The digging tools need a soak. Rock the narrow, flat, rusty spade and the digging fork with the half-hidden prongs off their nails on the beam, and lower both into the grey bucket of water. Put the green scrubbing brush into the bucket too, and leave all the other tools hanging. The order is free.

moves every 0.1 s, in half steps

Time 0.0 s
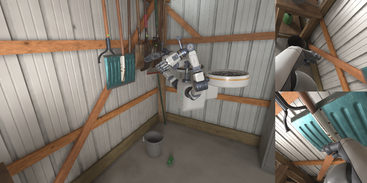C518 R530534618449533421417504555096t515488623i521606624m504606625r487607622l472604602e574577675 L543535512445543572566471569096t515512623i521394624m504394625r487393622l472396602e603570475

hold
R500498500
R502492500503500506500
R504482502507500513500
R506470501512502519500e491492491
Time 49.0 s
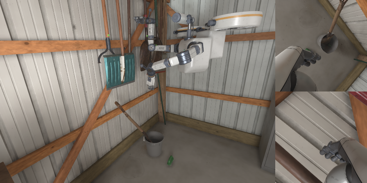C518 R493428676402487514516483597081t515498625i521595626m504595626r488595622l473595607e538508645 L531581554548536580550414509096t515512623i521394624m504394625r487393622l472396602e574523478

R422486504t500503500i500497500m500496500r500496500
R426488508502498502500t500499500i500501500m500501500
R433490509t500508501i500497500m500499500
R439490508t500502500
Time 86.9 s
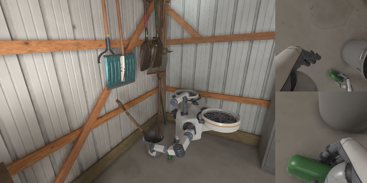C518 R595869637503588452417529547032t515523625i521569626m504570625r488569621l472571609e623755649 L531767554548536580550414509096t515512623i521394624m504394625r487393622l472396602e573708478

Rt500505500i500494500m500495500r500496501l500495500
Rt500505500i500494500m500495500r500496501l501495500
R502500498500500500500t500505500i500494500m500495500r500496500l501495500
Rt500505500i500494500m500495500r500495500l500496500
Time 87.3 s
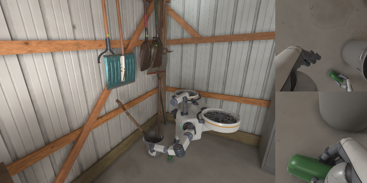C518 R595869637503587452417529547020t515528625i521561626m504565625r488564622l473564609e623755649 L531767554548536580550414509096t515512623i521394624m504394625r487393622l472396602e573708478

R500500500t500505500i500494500m500495500r500495500l500496500
Rt500505500i500493500m500495500r500495500l500496500
Ri500493500m500495500r500495500l500496500
Rt500500499i500498499m500495500r500495500l500496500
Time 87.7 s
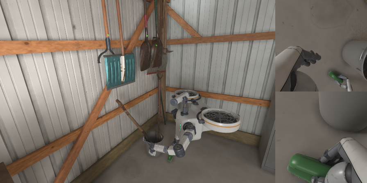C518 R595869637503587452417529547012t515530625i521557627m504558625r488558622l472560609e623755649 L531767554548536580550414509096t515512623i521394624m504394625r487393622l472396602e573708478

Ri500498498m500495500r500495500l500496500
Rt500503499m500495500r500495500l500501500
Rm500495500r500496500
Rt501515496i499488497m500498498r500493500l500499500
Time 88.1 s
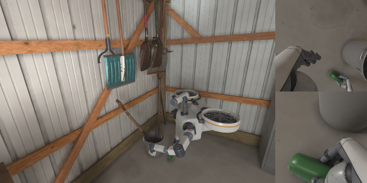C518 R595869637503587452417529547009t515530625i521555625m504552625r488552622l472559609e623755649 L531767554548536580550414509096t515512623i521394624m504394625r487393622l472396602e573708478

Rt502526491i498481494m500497497l500499500
Rt504534485i498475490m500495496
R500498500l500498500
R502488500i502474489
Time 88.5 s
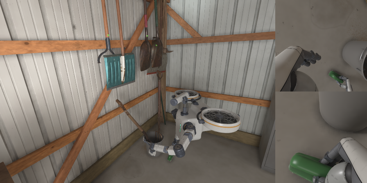C518 R595869637503587452417529547003t514533624i519555627m504547621r488547622l473558609e623755649 L531767554548536580550414509096t515512623i521394624m504394625r487393622l472396602e573708478

R500476500
R498462500i499475489
R494446501
R488428499
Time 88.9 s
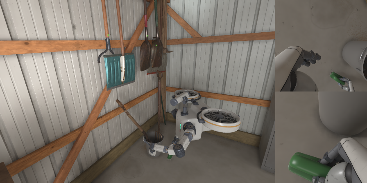C518 R595861637503588452417529547003t514532624i520554627m504546621r488547622l473558609e632749654 L531767554548536580550414509096t515512623i521394624m504394625r487393622l472396602e573708478

R479418496
R478418496
R479432496t505534485l498497499
R488460497
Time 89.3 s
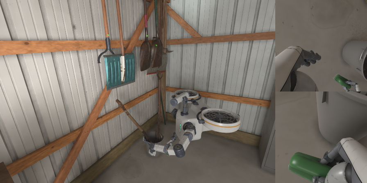C518 R591844637504588452417529547003t514532624i520554626m504546621r488547622l473557609e644738654 L531767554548536580550414509096t515512623i521394624m504394625r487393622l472396602e573708478

R496486498
hold
hold
hold
hold
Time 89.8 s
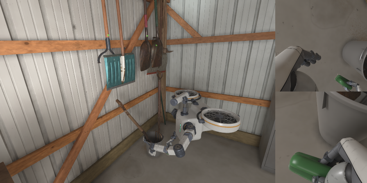C518 R590842637503587452417529547003t515532624i520554626m504546621r488547622l473556609e645737655 L531767554548536580550414509096t515512623i521394624m504394625r487393622l472396602e573708478

R483478488506494497500
R465452475511488493500
R455430470517486488500e529502449
R451420469523484486500l497499500e516510456
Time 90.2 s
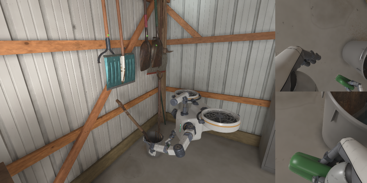C518 R585834632511590459415530543003t515532624i520554626m504546621r488547622l473556609e650737647 L531767554548536580550414509096t515512623i521394624m504394625r487393622l472396602e573708478

R444414465524482483500e496520476
R444414464522482484500
R444414464522480484500
R446414465522480484500
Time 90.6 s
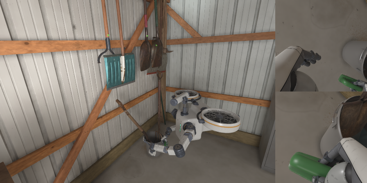C518 R572814625527594479413533537003t515532624i520554626m504546621r488547622l472557609e645745643 L531767554548536580550414509096t515512623i521394624m504394625r487393622l472396602e573708478

R449422475521480486500e418558506
R449428489521480486500e402554520
R449442517519480490500e407536530
R448452545516478494500
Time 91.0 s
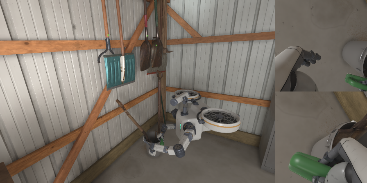C518 R561798624536593499411535530003t515532624i520554626m504546621r488547622l472557609e626755646 L531767554548536580550414509096t515512623i521394624m504394625r487393622l472396602e573708478

R451466567512478497500
R450472580512478499500l496498500
R448472584512476499500
R450474580512476499500
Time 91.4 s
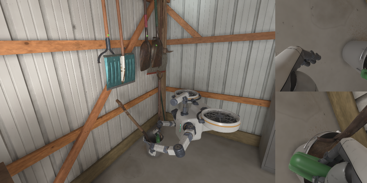C518 R549791641537592513408535517003t515532624i520554626m504546621r488547622l472556609e614754657 L531767554548536580550414509096t515512623i521394624m504394625r487393622l472396602e573708478

R455476571510480501500l497497500
R467482554508486501500
R483490530506492501500
R495496511l497496499
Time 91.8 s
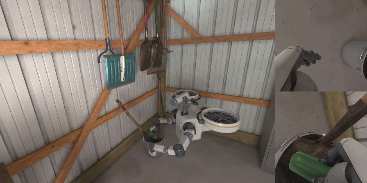C518 R542787653535591523406534509003t515532624i520554626m504546621r488547622l472555610e609750664 L531767554548536580550414509096t515512623i521394624m504394625r487393622l472396602e573708478

hold
hold
hold
hold
hold
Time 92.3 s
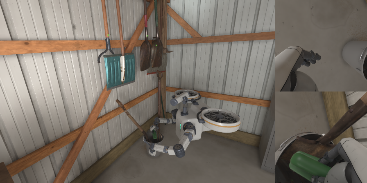C518 R542787654535591523406534509003t516531624i520554626m504546621r488547622l472554609e609750664 L531767554548536580550414509096t515512623i521394624m504394625r487393622l472396602e573708478

Rt502534485l497497500
R502500500
hold
Rt501534485i499477490l498496499
R500502500
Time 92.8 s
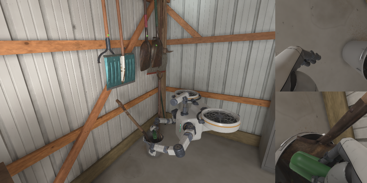C518 R542787653535591523406534509004t516531624i520554626m504546621r488547622l471553610e610750664 L531767554548536580550414509096t515512623i521394624m504394625r487393622l472396602e573708478

R503518506500496498500
R507538511500492498500
R510554517502490498500
R512562521502490498500t500534485l499496499
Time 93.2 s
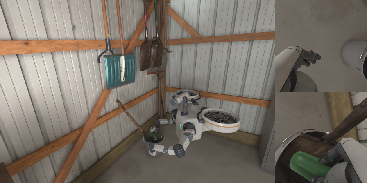C518 R543795656535590525407535504004t516531624i520554627m504546621r488547622l471553610e613749664 L531767554548536580550414509096t515512623i521394624m504394625r487393622l472396602e573708478

R512564521502490500500
R512564521502488500500
R512566521502488498500
R512564521502488498500
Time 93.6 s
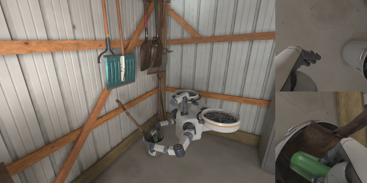C518 R546810661534589529407537496004t516531624i520554627m504546621r488547622l472552610e617748663 L531767554548536580550414509096t515512623i521394624m504394625r487393622l472396602e573708478

R508558515502488498500
R505554514504488498500t499534486l500496499
R501548510504488498500
R497544506502490496500
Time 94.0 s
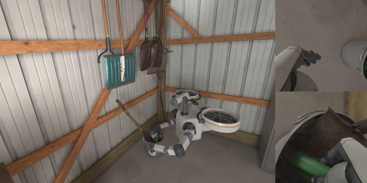C518 R548822664534588534409539489004t516531624i520554627m504546621r488547622l472552610e616749663 L531767554548536580550414509096t515512623i521394624m504394625r487393622l472396602e573708478

R497542506502490496500
R496540504504488496500
R498538504504490496500
R498530504502492498500t498534485i498476489l501495498
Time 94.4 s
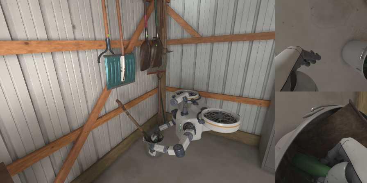C518 R547831666534586539412544482004t516531624i520554627m504546621r488547622l472552610e612751661 L531767554548536580550414509096t515512623i521394624m504394625r487393622l472396602e573708478

R498516502
Ri498477490
Ri497480492
hold
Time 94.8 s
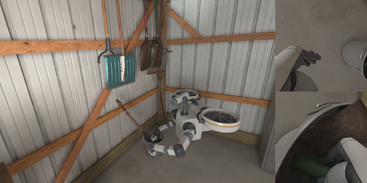C518 R547833666534585539412544480005t516530624i522553627m504546621r488547622l473551609e611752661 L531767554548536580550414509096t515512623i521394624m504394625r487393622l472396602e573708478

hold
hold
hold
hold
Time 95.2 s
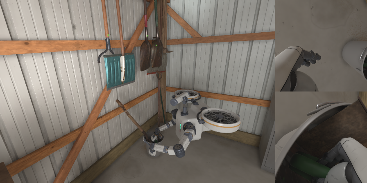C518 R547833666534586539412544480005t516529624i523552626m504546621r488547622l473551609e611752661 L531767554548536580550414509096t515512623i521394624m504394625r487393622l472396602e573708478

hold
hold
hold
hold
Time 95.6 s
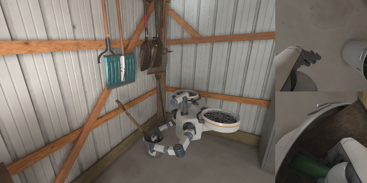C518 R547833666534586539412544480005t516529624i523552626m504546621r488547622l473551609e611752661 L531767554548536580550414509096t515512623i521394624m504394625r487393622l472396602e573708478

hold
hold
hold
R498498500
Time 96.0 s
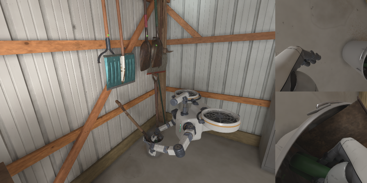C518 R547833666534585539412544480005t516529624i523552626m504546621r488547622l473551609e611752661 L531767554548536580550414509096t515512623i521394624m504394625r487393622l472396602e573708478

hold
hold
Ri496481492l501495498
R502500502
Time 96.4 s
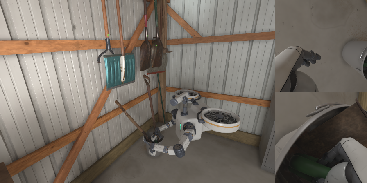C518 R546833665533586540412544479005t514529624i523552626m504546621r488547622l474554610e610752661 L531767554548536580550414509096t515512623i521394624m504394625r487393622l472396602e573708478

Rt501535486l499493498
hold
hold
Rt502535486l499494498
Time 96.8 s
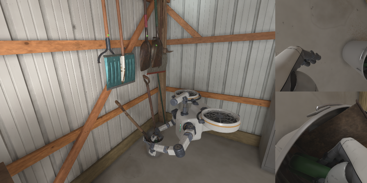C518 R546833666534585540413544479005t514529624i523553626m504546621r488547622l474554610e611751661 L531767554548536580550414509096t515512623i521394624m504394625r487393622l472396602e573708478

hold
hold
R507500505
R511500507498504504500t503535486l497494498
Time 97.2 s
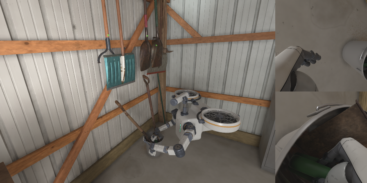C518 R546833666533585540413544479005t514529624i523553626m504546621r488547622l474554610e611751661 L531767554548536580550414509096t515512623i521394624m504394625r487393622l472396602e573708478

R517498508497504508500
R521498510495502509500
R523500512495504509500
R525500509497504508500
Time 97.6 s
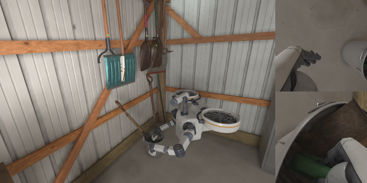C518 R548832667528589537410537478005t514530624i523553626m504546621r488547622l474553609e616749663 L531767554548536580550414509096t515512623i521394624m504394625r487393622l472396602e573708478

R525500509497504506500
R525502509497504506500t504535486l496495499
R525502508496504504500
R523502508496502504500
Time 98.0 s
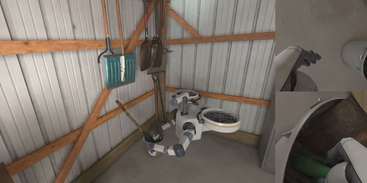C518 R552832668523591535408532478005t515529624i523552626m504546621r488547622l474553609e621747664 L531767554548536580550414509096t515512623i521394624m504394625r487393622l472396602e573708478

R519502506496502504500
R519502506498504502500
R517504506
R517506506500504498500
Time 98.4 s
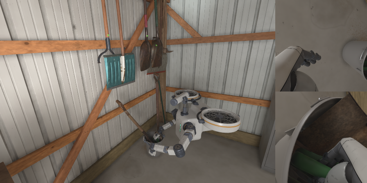C518 R553831669520592534407528477003t515531624i523552626m504546621r488547622l474553609e623745664 L531767554548536580550414509096t515512623i521394624m504394625r487393622l472396602e573708478

Rt505534487l496494498
hold
hold
hold
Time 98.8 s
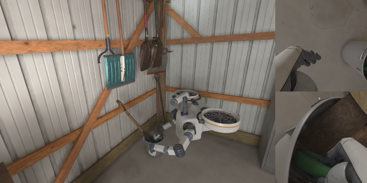C518 R553831669519592534407528477004t515531624i523552626m504546621r488547622l474552609e623745664 L531767554548536580550414509096t515512623i521394624m504394625r487393622l472396602e573708478

Rt502517495i499495498m500511504r500507500l490502500
R511506505498504498500t499500500i500507502m500507501r501507500l488508501
Rt500501500m501508501r501507500l486510502
R511504505t501500500i498507501m500508501r501507500l486511501
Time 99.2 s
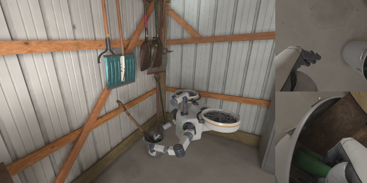C518 R554831669520592533407528477010t515531624i523558628m504554623r489553622l468559610e623745664 L531767554548536580550414509096t515512623i521394624m504394625r487393622l472396602e573708478

Ri497507501m500509502r501507500l488512500
Ri497507501m500510502r500508500l490512499
Ri498507501m500510501r500509501l491513499
Ri500507500m500510501r499510501l494511499
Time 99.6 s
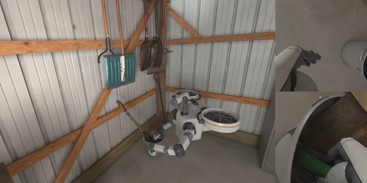C518 R554832669521592533407529478019t516532624i519566629m504566625r489563622l457573610e624745664 L531767554548536580550414509096t515512623i521394624m504394625r487393622l472396602e573708478

Ri503506500m500510501r499510501l499505500
Ri505506501m500511501r499510501l506500501
Ri505506500m500511500r500510500l506500501
Ri506506500m500511500r500510500l506502501
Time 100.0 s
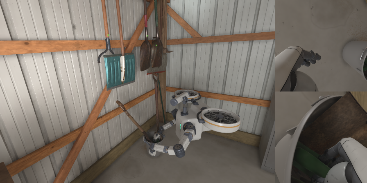C518 R554832669521592533407529478028t517532624i524571629m504579626r488576623l460578611e624745664 L531767554548536580550414509096t515512623i521394624m504394625r487393622l472396602e573708478

Ri504506500m500510499r500510499l505503500
Ri501507500r499510499l504505500
R504498504i496507500r499508499l503506499
R502494502i497507500l502504499
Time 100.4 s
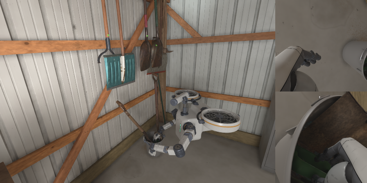C518 R554832669521592533407529478035t517532624i525574630m504589625r487588622l465584611e624745664 L531767554548536580550414509096t515512623i521394624m504394625r487393622l472396602e573708478

R500488500i498507500l500504499
R500482500i500507500
R500482498i501507499
R498484496i501507499
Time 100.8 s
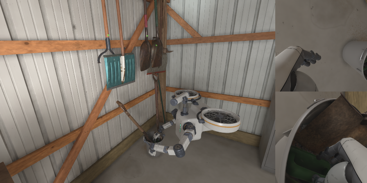C518 R554828669521592533407529478038t516532624i523581629m504589625r487590622l465588610e624744665 L531767554548536580550414509096t515512623i521394624m504394625r487393622l472396602e573708478

R493486495i501507499
R491488493
R489490493i501507499
R489492493i499507499l503501500
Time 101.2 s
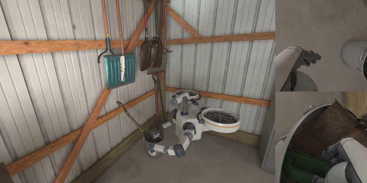C518 R552826667521592533407529478041t516531624i524584629m504589625r487590622l465588610e623744666 L531767554548536580550414509096t515512623i521394624m504394625r487393622l472396602e573708478

R489492491i498507499l505502499
R491494493i498507499l506503499
Ri499507499
R498498498i499507499l502501499
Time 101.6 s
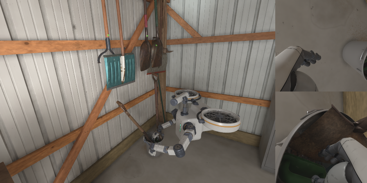C518 R550824666521592533407529478044t516531624i522591628m504589625r487590622l471591609e622745665 L531767554548536580550414509096t515512623i521394624m504394625r487393622l472396602e573708478

Ri500507498l501500500
Ri500506498
Ri500507498l501500500
R500496498l501500500
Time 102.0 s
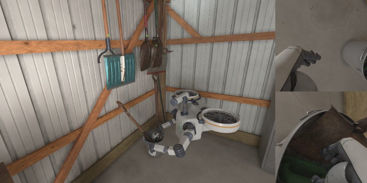C518 R550824666521592533407529478046t516530624i521595627m504589625r487590622l472591608e622745665 L531767554548536580550414509096t515512623i521394624m504394625r487393622l472396602e573708478

R497490494500502498500i500507498
R493482491500506498500i500507498
R489476487500508500500
R490472483500510498500i500506498
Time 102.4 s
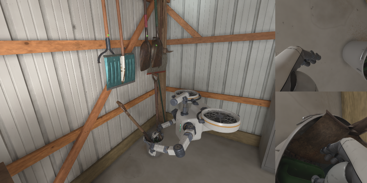C518 R548821664522592532406529482049t516530624i521600626m504589625r487590622l473592608e622745665 L531767554548536580550414509096t515512623i521394624m504394625r487393622l472396602e573708478

R490472483500510498500i501506498
R490472485500508498500i501506498
R490472485500508498500
R490470483500510498500
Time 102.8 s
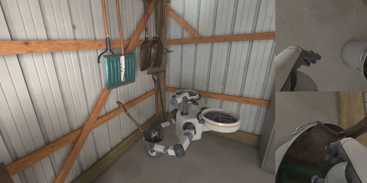C518 R546814660526592530406530488051t516530624i522604625m504589625r487590622l473592608e621747664 L531767554548536580550414509096t515512623i521394624m504394625r487393622l472396602e573708478

R490466483500510498500
R490462481500510498500
R490456477500512498500i500502499
R489448473500514498500
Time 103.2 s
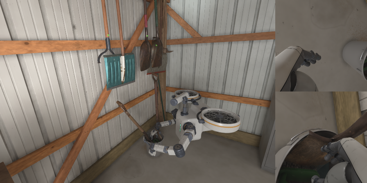C518 R544806656529592527405531496051t516530624i522604625m504589625r487590622l473592608e618749663 L531767554548536580550414509096t515512623i521394624m504394625r487393622l472396602e573708478

R489444473500514496500
R489442469500512496500i500504498
R488446463500512498500
R493462471500508498500
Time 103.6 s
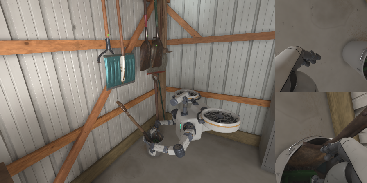C518 R542793648533591524406533506051t516530624i522603625m504589625r487590622l473592608e611752661 L531767554548536580550414509096t515512623i521394624m504394625r487393622l472396602e573708478

R497480486500504498500
R500496496
hold
hold
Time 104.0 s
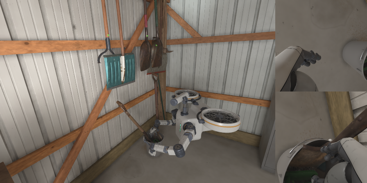C518 R542791646535591523406534508051t516530624i522603625m504589625r487590622l473592608e608753660 L531767554548536580550414509096t515512623i521394624m504394625r487393622l472396602e573708478

R497488472t499471500i499492500m500502500r500503500l500502499
R496478440500502500500
R494476426i500492500
R496480424i500496499m500501500
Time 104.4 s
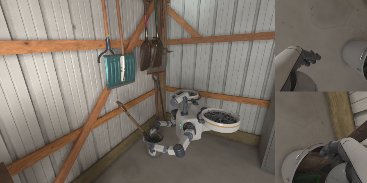C518 R541787636535591523406534508074t515504624i521595625m504591625r487592622l473591608e602756655 L531767554548536580550414509096t515512623i521394624m504394625r487393622l472396602e573708478

R497486432i500497500
R498490444
R499494468
hold
